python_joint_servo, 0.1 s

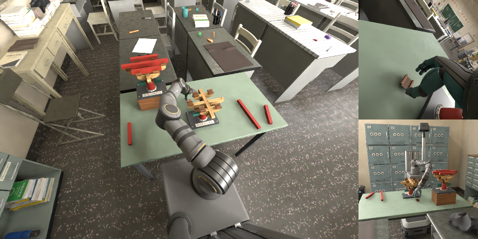R joints -31 84 -65 64 38 47 62, 617 -106 53, 0 -1 -100, 30 -95 0, 49, tips 13 9 104, 18 70 105, 3 70 105. Torso joints 584. Base. Head -15 57. Camera 8 141 763, 53 -14 -84, -26 -97 0
arm.servo_j([-0.537, 1.473, -1.129, 1.120, 0.667, 0.822, 1.089])
arm.gripper.move(0.049)
arm.move_thumb(0.013, 0.009, 0.104)
arm.move_index(0.018, 0.070, 0.105)
arm.move_middle(0.003, 0.070, 0.105)
torso.move(0.584)
base.move(0.000, 0.000, 0.000)
head.move(-0.263, 0.994)

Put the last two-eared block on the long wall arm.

arm.servo_j([-0.540, 1.474, -1.125, 1.127, 0.669, 0.812, 1.089])
arm.gripper.move(0.048)
arm.move_middle(0.004, 0.070, 0.105)
